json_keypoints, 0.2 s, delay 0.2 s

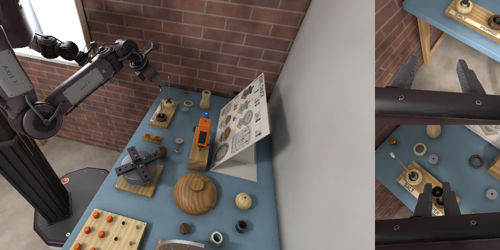R 526 -86 226, 62 5 -79, 8 -100 0, 15. L 354 147 158, 73 -15 -67, -20 -98 0, 60. Base. Camera 267 -805 680, 37 64 -67, 90 -44 8
{"right": {"points": [452.1, -92.4, 320.4, 524.6, -68.8, 226.1, 527.6, -103.5, 226.1]}, "left": {"points": [266.6, 165.1, 238.2, 345.9, 108.2, 157.8, 361.7, 186.3, 157.6]}, "base": [0.0, 0.0, 0.000]}

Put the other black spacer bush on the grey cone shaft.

{"right": {"points": [452.4, -93.7, 314.3, 524.3, -73.3, 219.3, 526.8, -102.5, 219.4]}, "left": {"points": [266.5, 165.1, 238.3, 345.8, 108.2, 157.9, 361.6, 186.2, 157.7]}}
